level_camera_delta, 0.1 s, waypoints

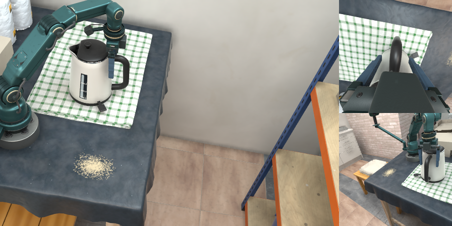R -51 984 1071, 2 100 3, -3 3 -100, 79. Camera 1129, 11 74 66, 99 -15 0

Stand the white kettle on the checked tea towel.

R508412490512500481500
